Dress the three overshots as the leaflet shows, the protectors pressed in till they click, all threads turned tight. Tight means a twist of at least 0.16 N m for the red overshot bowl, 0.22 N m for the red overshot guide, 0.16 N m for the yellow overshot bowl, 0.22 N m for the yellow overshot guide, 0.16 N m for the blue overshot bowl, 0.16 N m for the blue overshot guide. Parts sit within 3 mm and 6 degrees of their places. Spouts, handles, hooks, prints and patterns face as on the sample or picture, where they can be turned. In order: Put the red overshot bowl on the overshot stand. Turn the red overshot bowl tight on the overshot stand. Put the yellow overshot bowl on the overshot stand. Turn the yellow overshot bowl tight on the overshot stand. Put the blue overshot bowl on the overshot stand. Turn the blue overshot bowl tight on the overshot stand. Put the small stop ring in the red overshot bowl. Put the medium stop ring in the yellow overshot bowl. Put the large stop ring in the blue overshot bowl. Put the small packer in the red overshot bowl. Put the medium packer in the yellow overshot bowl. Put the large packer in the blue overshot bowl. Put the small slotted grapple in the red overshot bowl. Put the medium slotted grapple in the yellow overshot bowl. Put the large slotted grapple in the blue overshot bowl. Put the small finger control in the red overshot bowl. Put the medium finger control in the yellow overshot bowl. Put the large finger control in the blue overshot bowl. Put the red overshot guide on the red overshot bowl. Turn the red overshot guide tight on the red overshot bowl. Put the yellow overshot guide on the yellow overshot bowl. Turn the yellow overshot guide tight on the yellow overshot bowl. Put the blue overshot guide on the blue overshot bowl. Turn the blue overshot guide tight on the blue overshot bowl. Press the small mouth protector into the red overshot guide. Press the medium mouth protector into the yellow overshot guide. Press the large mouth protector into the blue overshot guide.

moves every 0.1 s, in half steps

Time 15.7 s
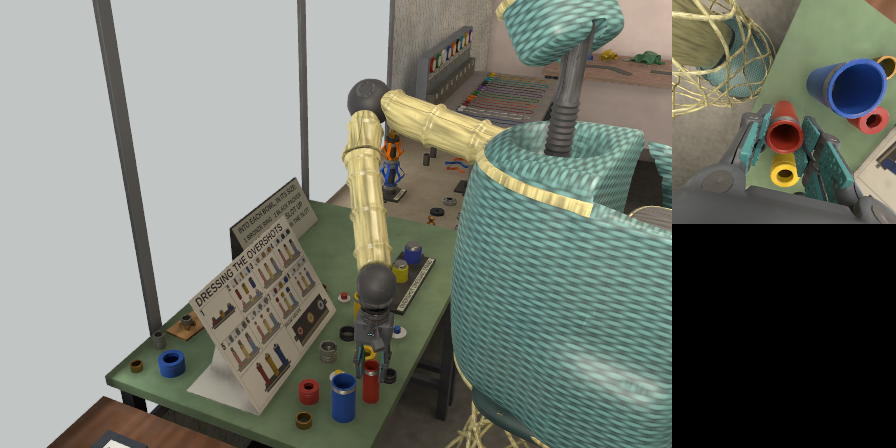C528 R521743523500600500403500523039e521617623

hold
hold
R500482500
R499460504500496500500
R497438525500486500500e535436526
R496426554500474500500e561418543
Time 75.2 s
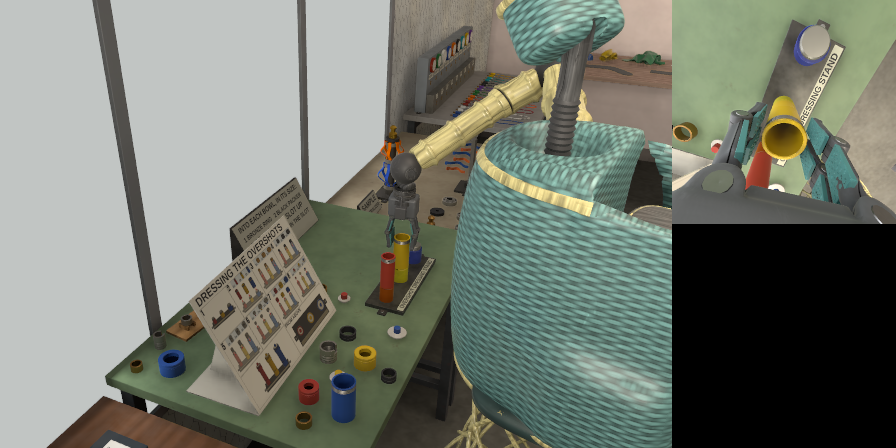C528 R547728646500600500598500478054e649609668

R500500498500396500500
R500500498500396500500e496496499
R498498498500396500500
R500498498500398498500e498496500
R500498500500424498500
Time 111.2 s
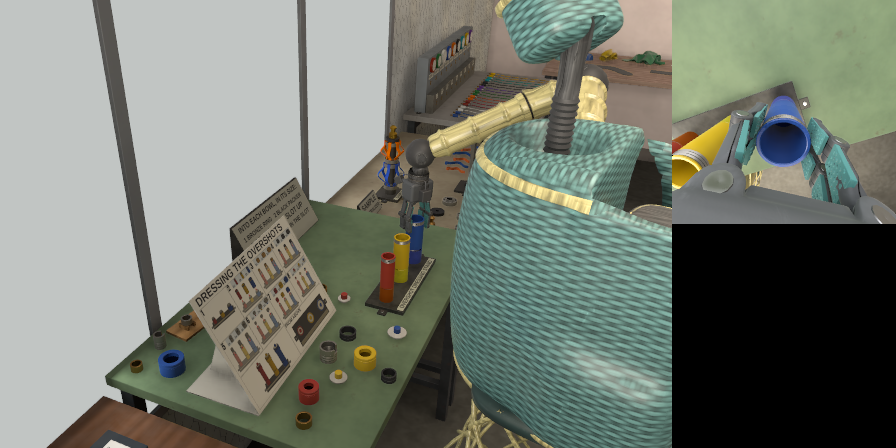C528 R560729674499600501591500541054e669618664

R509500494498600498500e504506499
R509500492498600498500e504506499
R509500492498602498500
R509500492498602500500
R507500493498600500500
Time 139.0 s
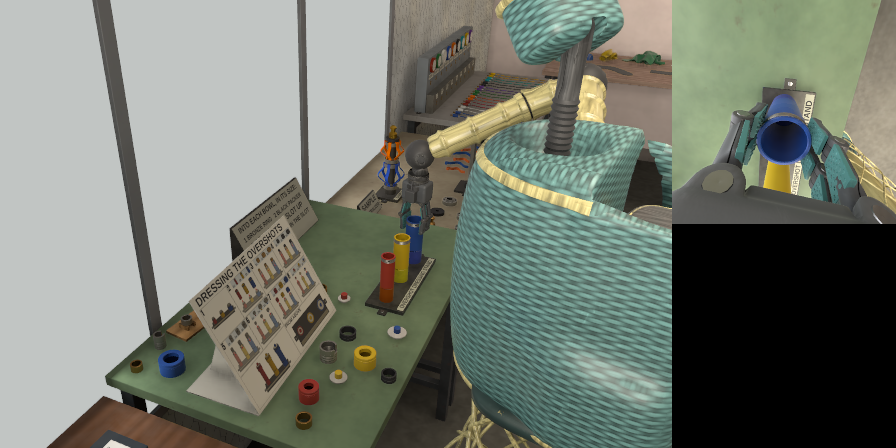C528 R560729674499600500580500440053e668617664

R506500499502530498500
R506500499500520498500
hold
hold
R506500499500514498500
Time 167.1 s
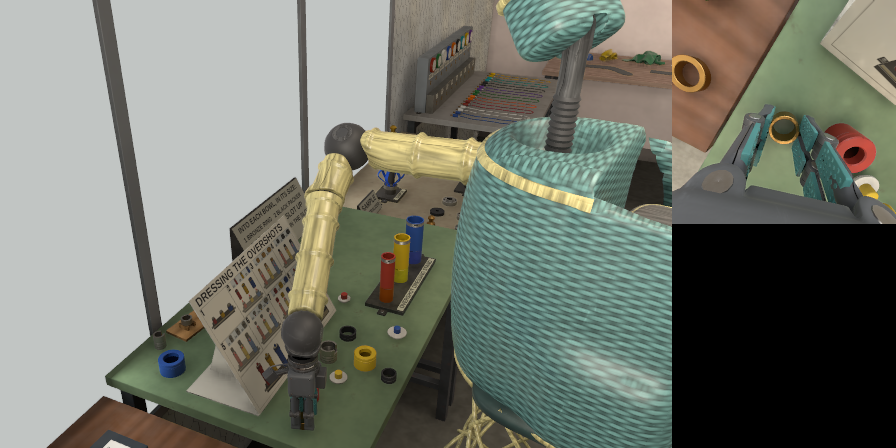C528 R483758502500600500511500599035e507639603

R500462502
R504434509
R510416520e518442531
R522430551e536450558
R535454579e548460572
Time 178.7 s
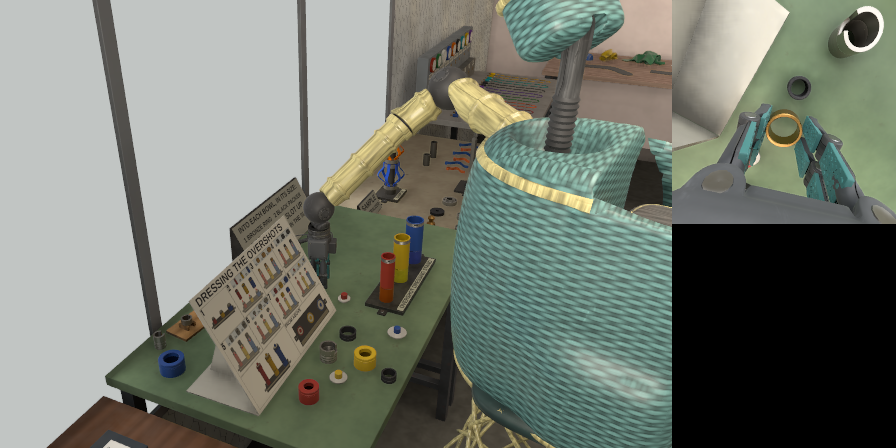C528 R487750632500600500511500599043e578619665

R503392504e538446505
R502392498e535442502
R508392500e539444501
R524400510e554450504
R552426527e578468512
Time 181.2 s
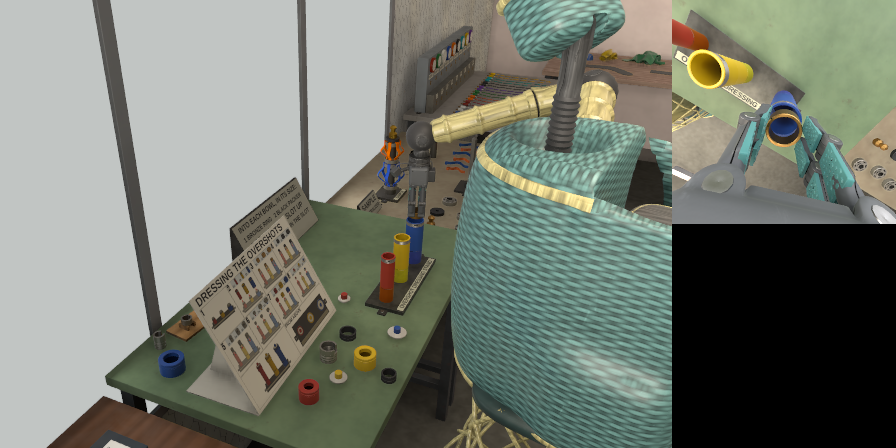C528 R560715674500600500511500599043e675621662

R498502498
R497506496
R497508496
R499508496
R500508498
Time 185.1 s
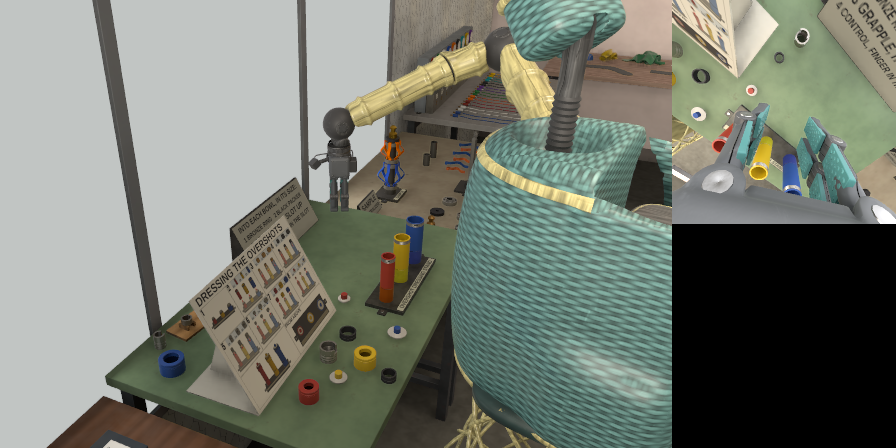C528 R498697646500600500496500600049e611594667

R407480461500494500500e407486483
R407480461500494502500e411488480
R418500465e419498481
R438536475e430516487
R463566489e446530494
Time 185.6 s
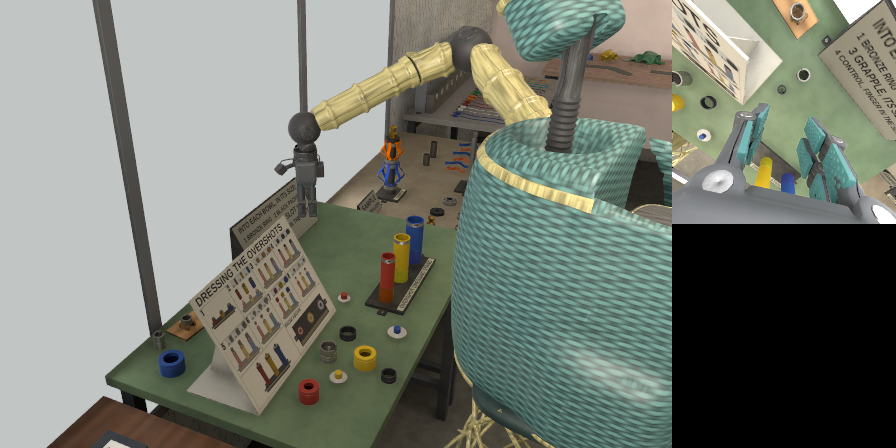C528 R477699637501600500492500600049e588594662

R485582499e468538502
R500590502e479542506
R505590503e481544506
R502588502e478544504
R502590498500500500500e476548503
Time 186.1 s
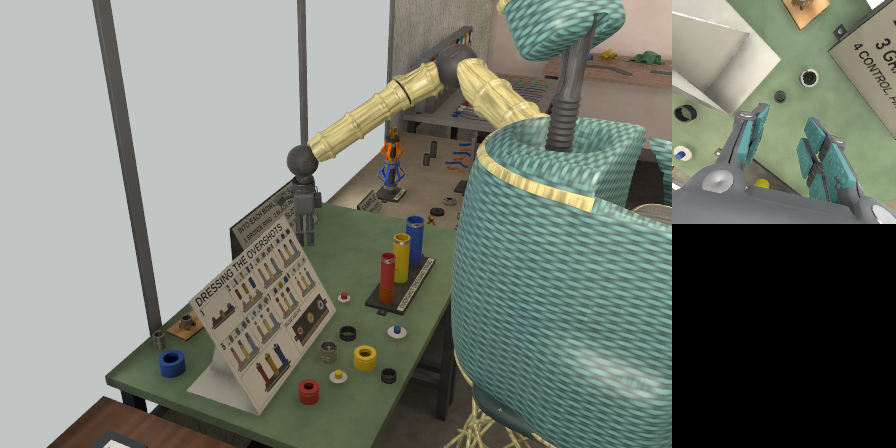C528 R477723637500600500492500600049e580605663

R499590496e476546501
R499590496e473548499
R499586494e473544497
R498584488e468544494
R495570487e472538493
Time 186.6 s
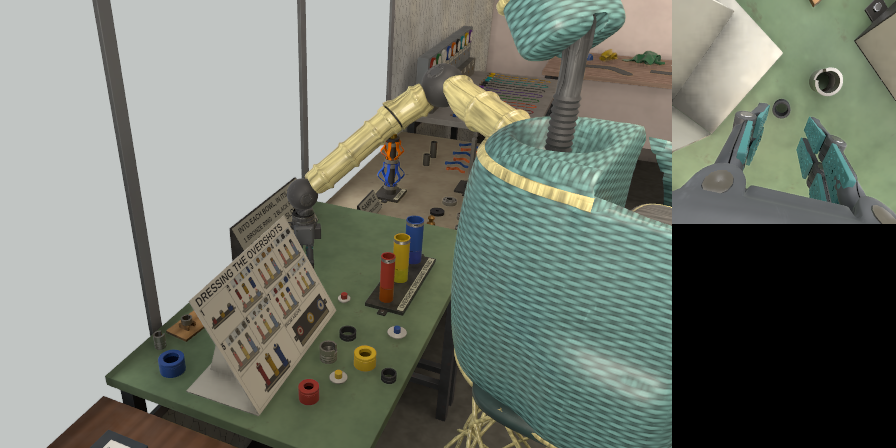C528 R476746636501600500492500600049e572617662

R496548489e478528494
R499526494e491514498
R500508498e496506499
hold
hold
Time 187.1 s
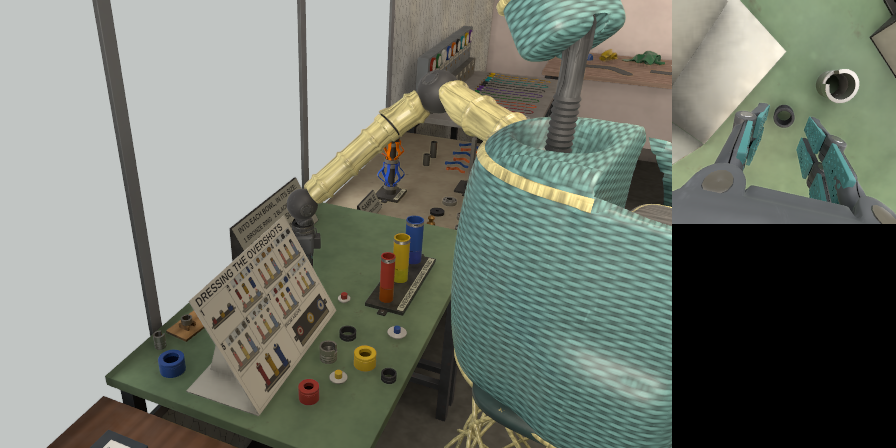C528 R476751635500600500492500600049e569621661

R493512495
R487526494
R491532496
R496526499
R500514500
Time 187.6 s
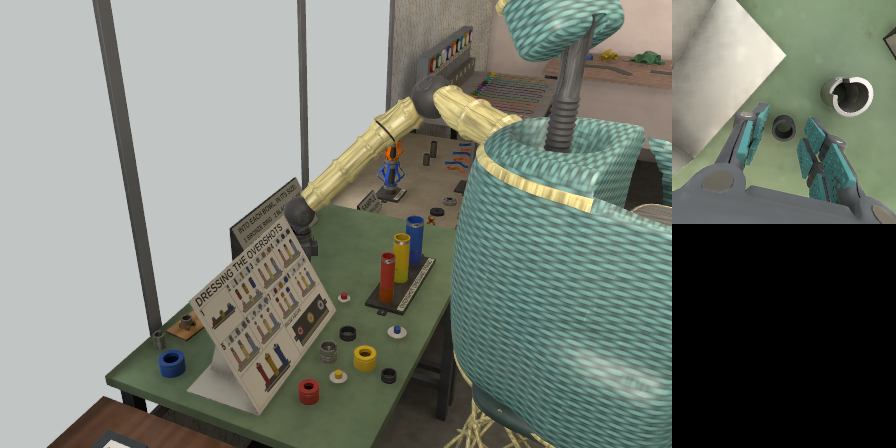C528 R474758634500600500492500600049e565625660

hold
hold
R500500498500500500474
hold
hold
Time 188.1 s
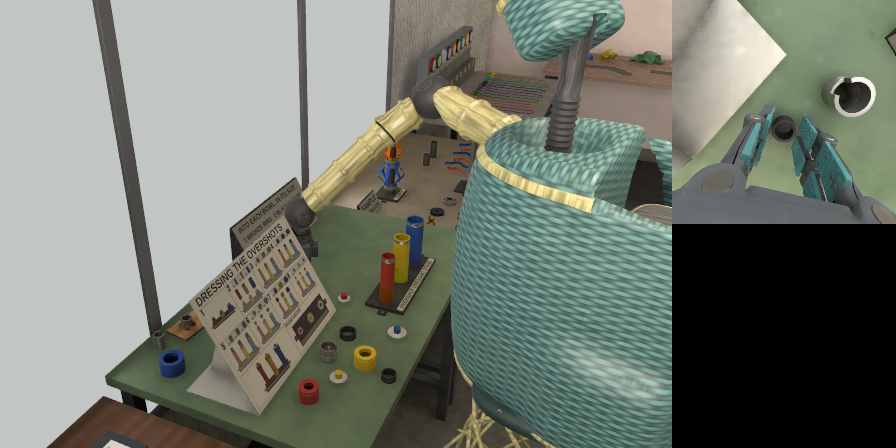C528 R474758634500600500492500600028e565625660

hold
hold
hold
R500498498500500500494
hold
hold
R500500500
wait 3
R500480500e509496504
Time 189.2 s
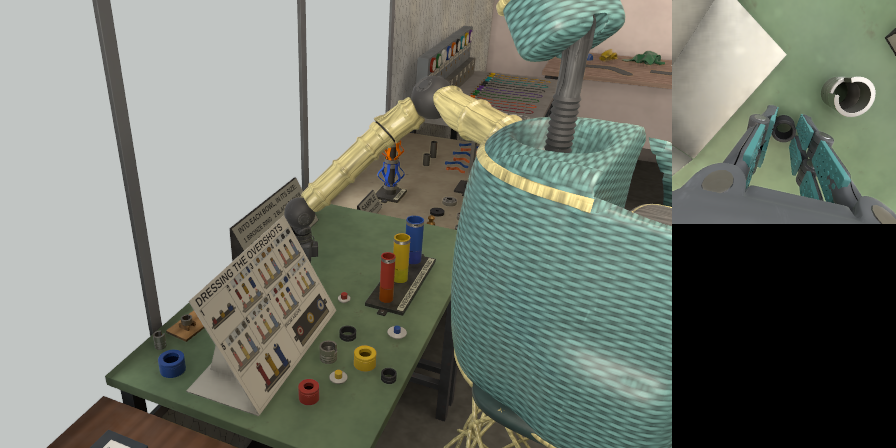C528 R474758634500600500492500600028e565625660

R503458504e518480507
R506428509e528458509
R507404513e539446511
R504390509e540438509
R503390506e533440504
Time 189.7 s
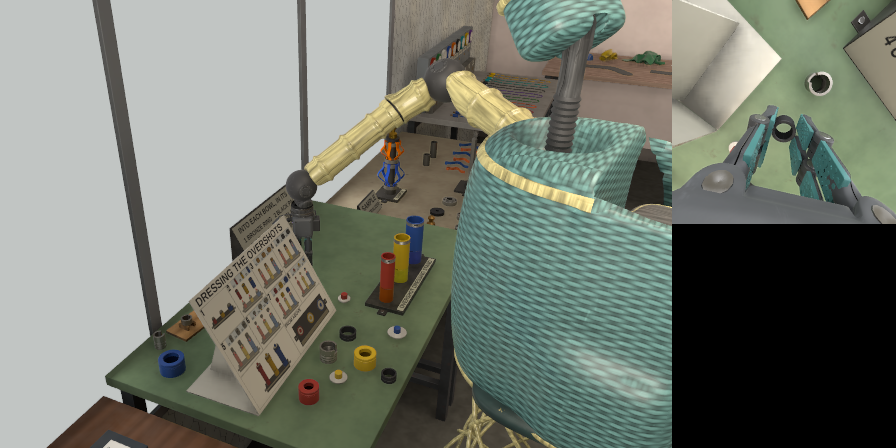C528 R475735636500600500492500600028e573614662

R500390500e533442502
R497390496e528444499
R497390494e524446496
R500394492e526448495
R524408485e541452500
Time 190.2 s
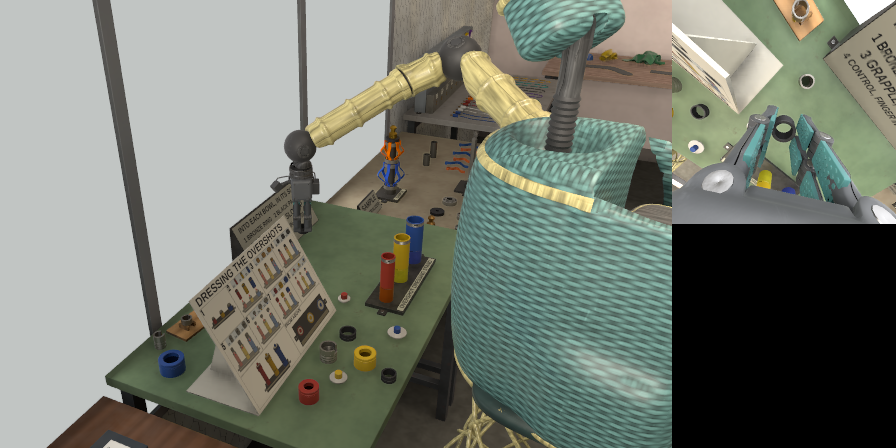C528 R476706635500600500492500600028e581599662

R549428480e558458505
R579468475e569476511
R594504472e574492516
R600524471e575502518
R598526471e574506516
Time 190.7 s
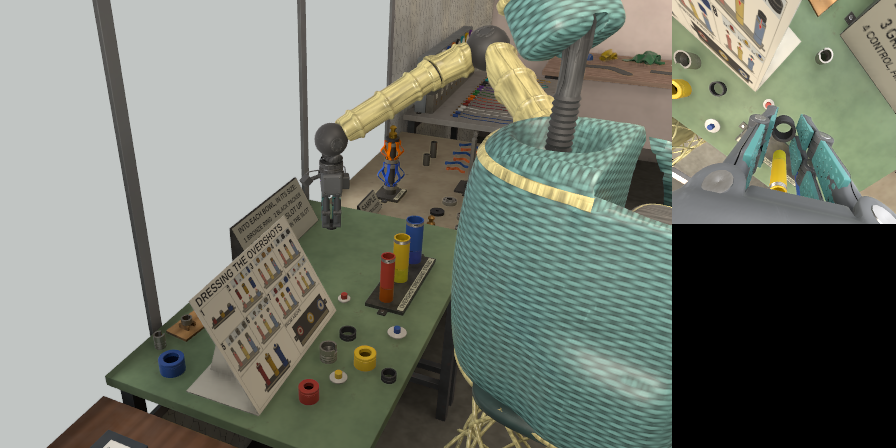C528 R498703629500600500492500600028e600593665

R600528471e574510514
R603526472e580510513
R603526472e580516511
R601528473e577520510
R593526476e575522508
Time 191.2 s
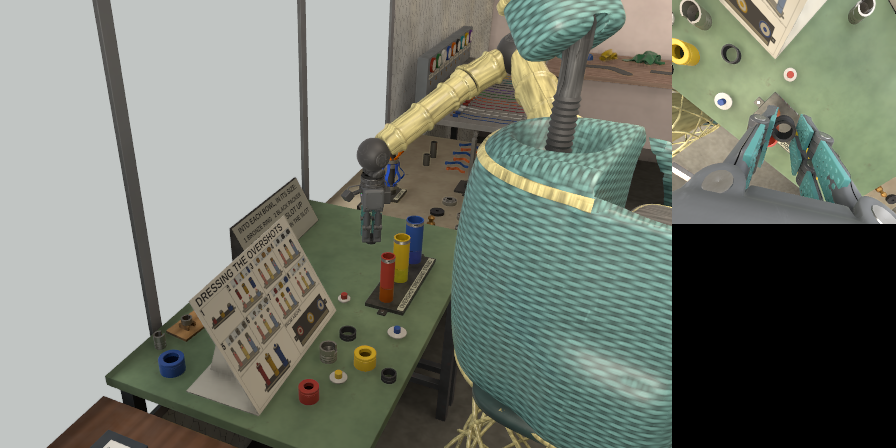C528 R526710622500600500492500600028e621597668

R581524478
R554524484
R525522491
R507516497
R500506500500500500500
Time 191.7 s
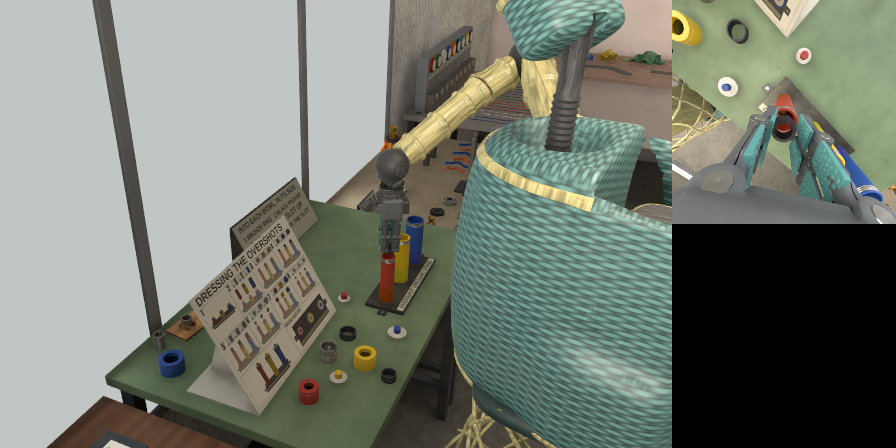C528 R536715619500600500492500600028e630601669

hold
hold
hold
R498504498
R500508498
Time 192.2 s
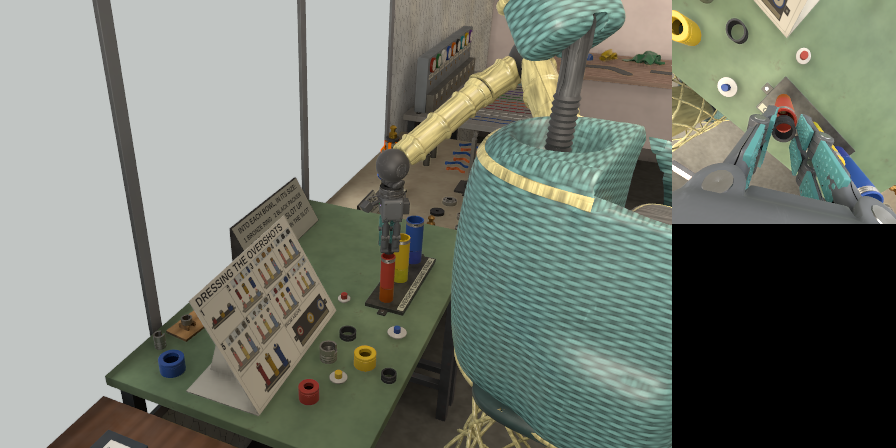C528 R536716619500600500492500600028e630601669

R500508498
R500508498
R500510498
R500510498
R500510500
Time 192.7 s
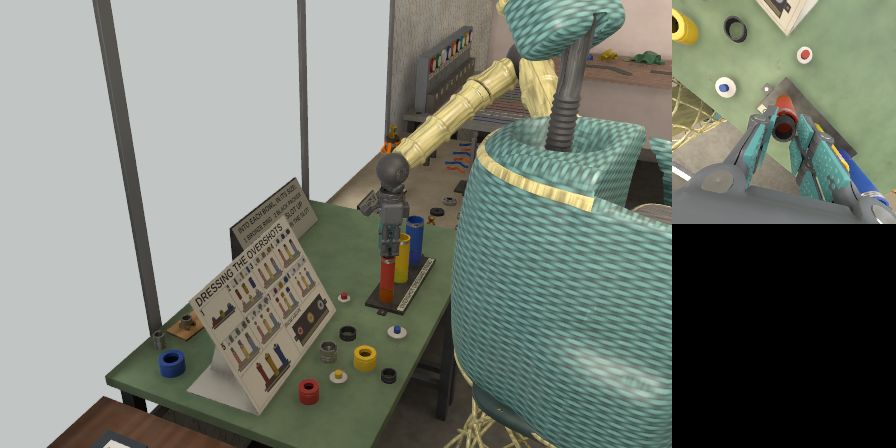C528 R536718619500600500492500600028e629602670

R500510500
R500510498
R500510498
R500512498e498512502
R502514500
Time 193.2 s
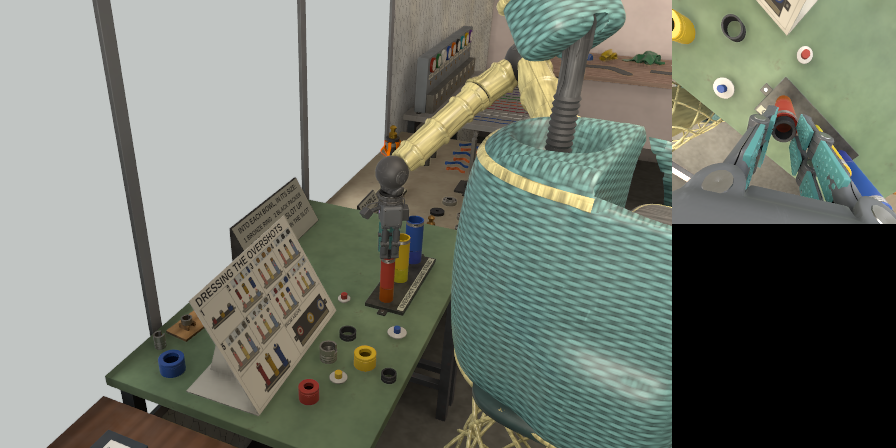C528 R536720619500600500492500600028e628603670

R502512500
hold
hold
R500502498
R500500498500500500511
hold
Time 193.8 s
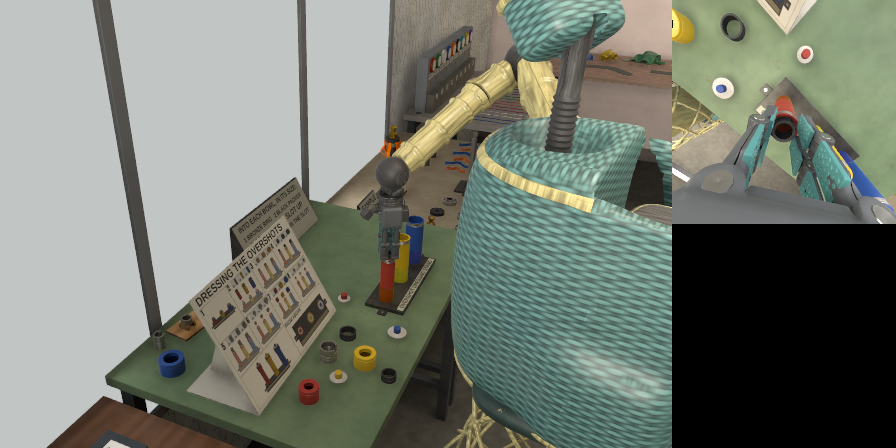C528 R536721619500600500492500600036e628604670

hold
hold
R500494500
R500480498
R498464490500500500517
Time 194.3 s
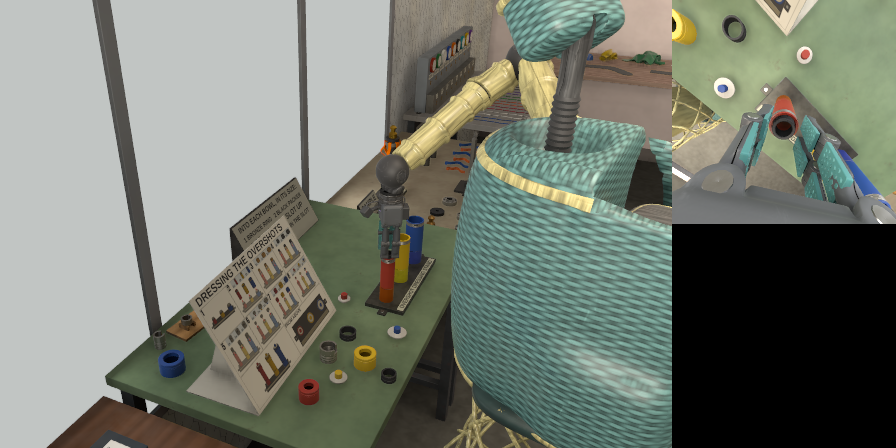C528 R536718619500600500492500600039e628603670

R487460462500502500500
R472466430500504500500e440474495
R464490407500506500500e405482494
R466516398500508500500e386492491
R475534399500508500500e380504488
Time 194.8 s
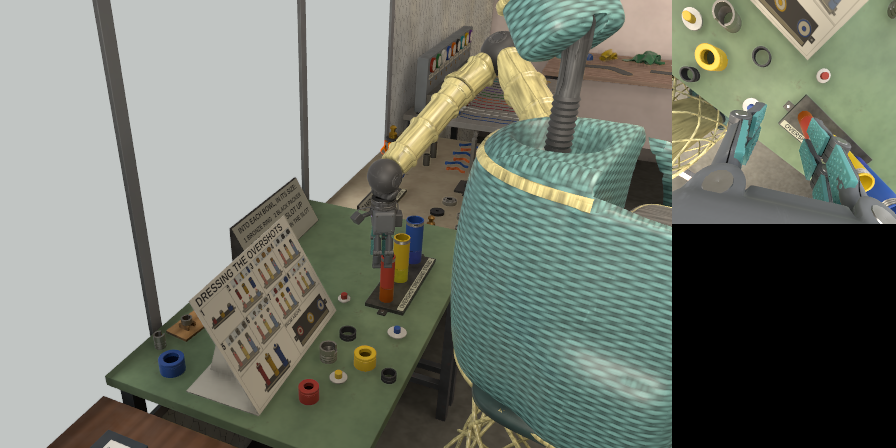C528 R529715598500600501498499600056e610597668

R481540400500508500500e377516485
R485546399498508500500e381528482
R489550398498508500500e384536481
R495552401498508502500e390546476
R499552400498508502500e388552468
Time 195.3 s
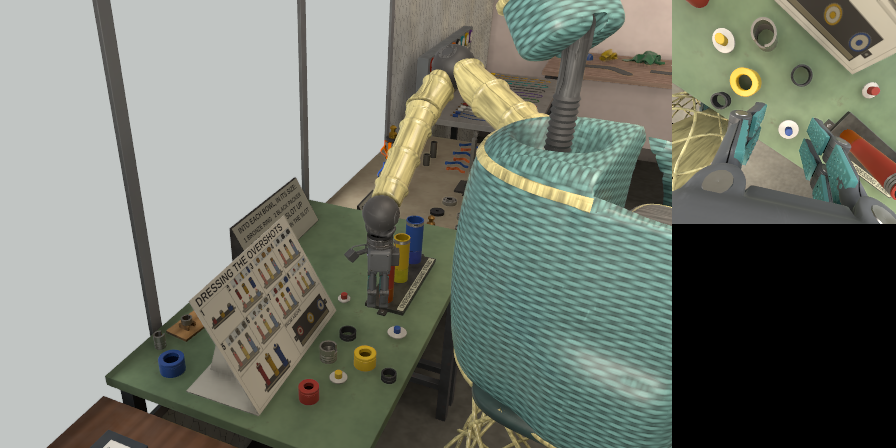C528 R526728572500600500505499600056e578605662

R506552401498510500500e394562465
R510550400500510500500e397572463
R514550402500508502500
R519552405498508502500
R518554415498508500500
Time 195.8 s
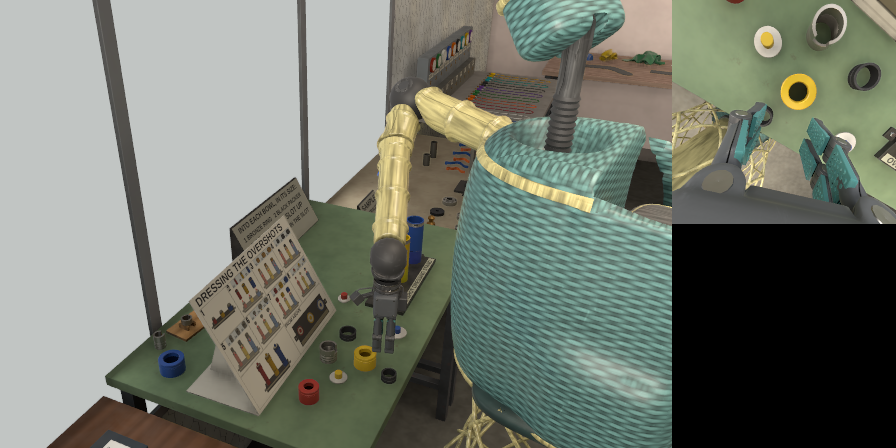C528 R530742546500600500513500599056e549623651

R518554432
R513546459498502500500
R505534485e493542493
R502518498
hold
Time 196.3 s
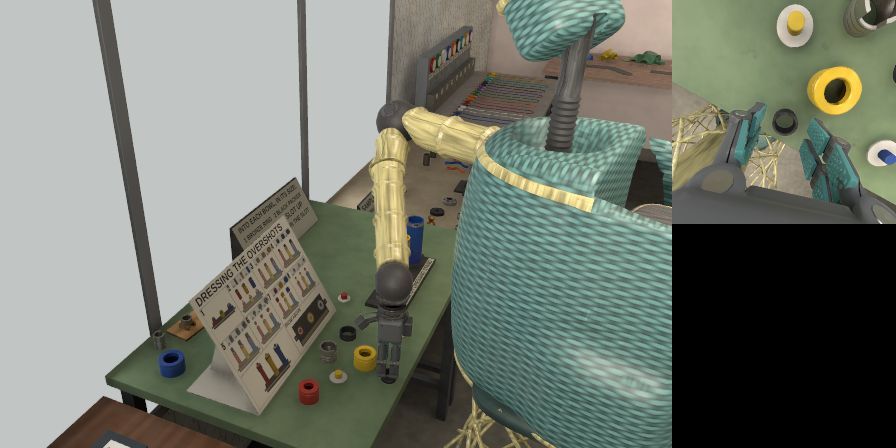C528 R532751538500600500515500599056e541637645

R500500500
hold
hold
hold
R500500502
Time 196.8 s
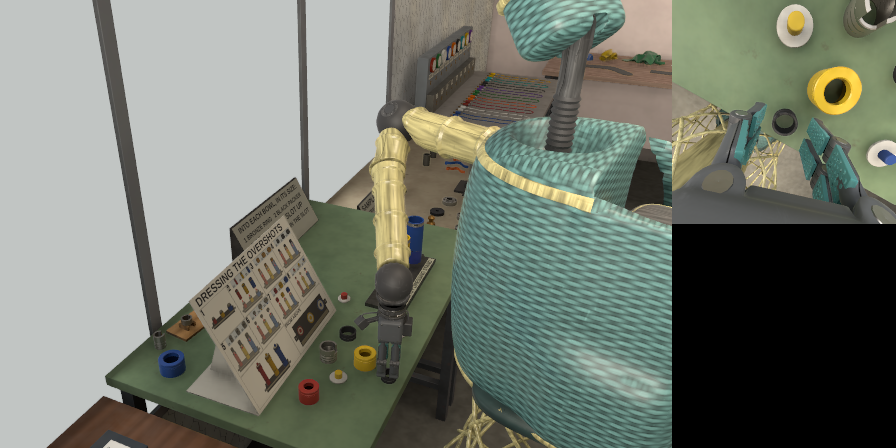C528 R532751538500600500515500599056e541637645

hold
hold
R500500500
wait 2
R502514500
R502528502
R502532502
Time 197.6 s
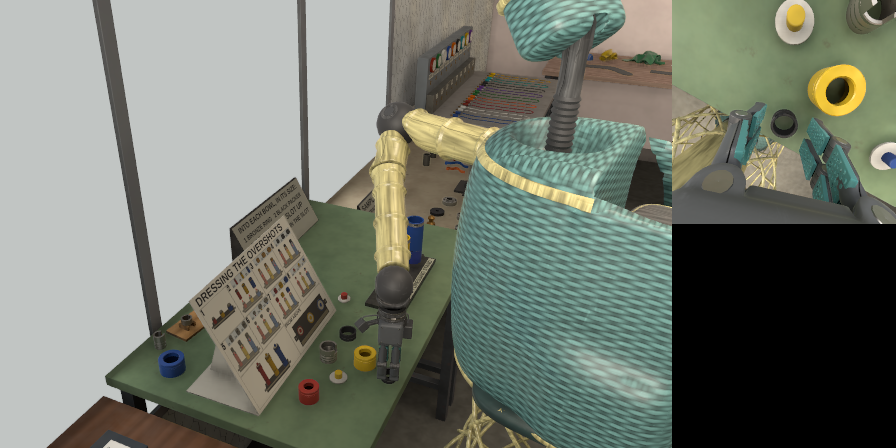C528 R533754539500600500515500599056e541639645

R502526502
R502514500
hold
hold
R500500498500500500475
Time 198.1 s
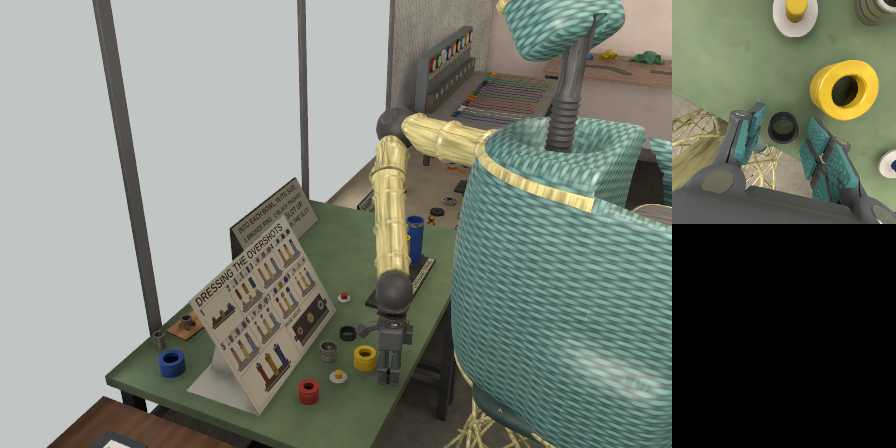C528 R533758539500600500515500599056e541642644

hold
R500500500
hold
hold
R500500500500500500495
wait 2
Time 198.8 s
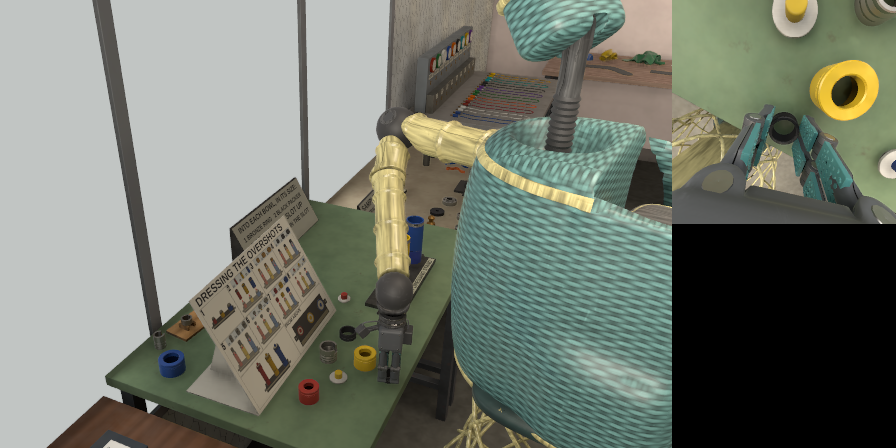C528 R533758539500600500515500599035e541642645

R500482498
R500460500e505470507
R498432509e514446512
R496416521
R495420550
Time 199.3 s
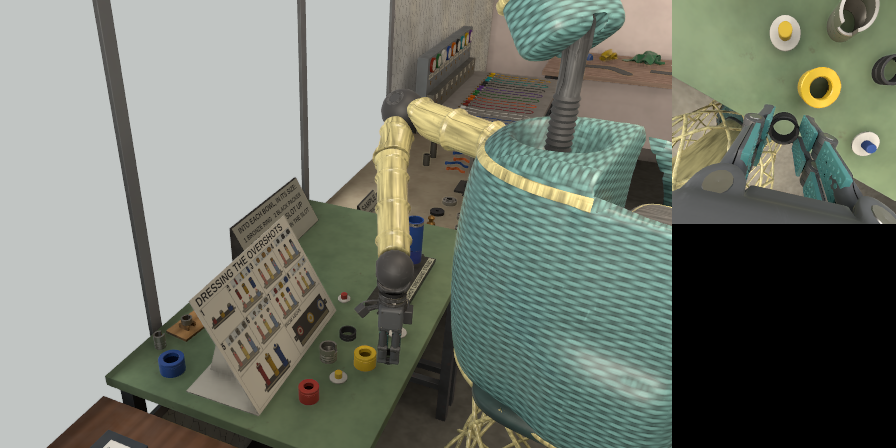C528 R532743542500600500515500599035e544630647

R494436576e583418549
R495446593e602426554
R496450596e607430549
R498450594e610436542
R499452594e613442538
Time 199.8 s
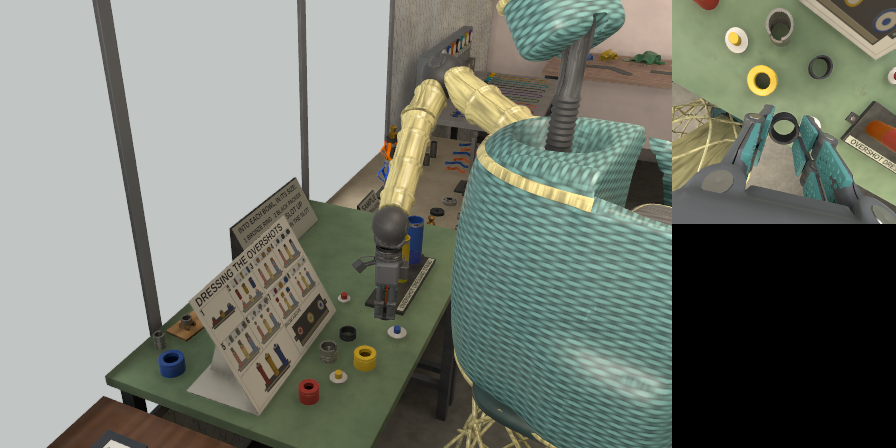C528 R531728567500600499515501599035e571610661

R502452595e616448531
R506452595e617456525
R508452596e618462520
R510452594e614472513
R512456595e616480511
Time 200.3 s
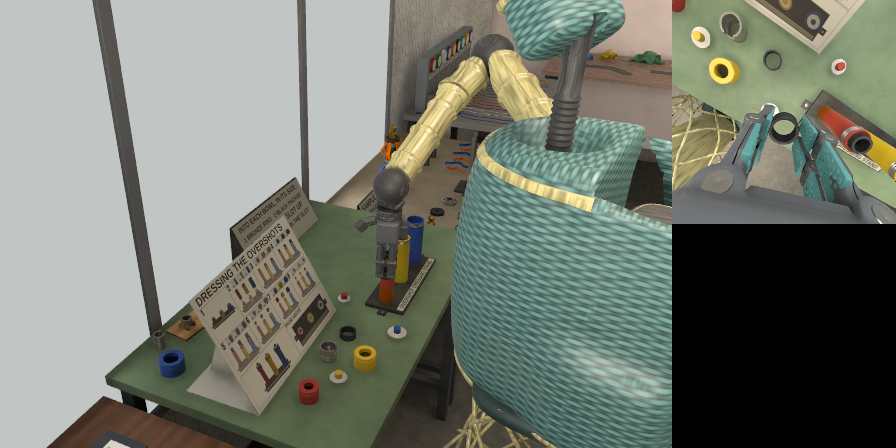C528 R533716593499600499515501599035e604599668

R516464597e613492507
R519474600e611504505
R522484604e606514502
R526492603e595520498
R530500604e593526497
